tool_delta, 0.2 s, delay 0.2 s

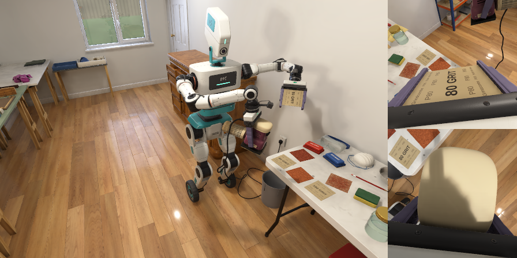R 290 657 962, 14 99 -8, -53 1 -85, 98. L 564 597 1215, -27 64 -72, -94 -1 35, 111. Base. Camera 1669, -2 52 86, 100 4 0

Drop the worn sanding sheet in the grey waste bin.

R493500537500500500490 L467500527500500500489 B500500500
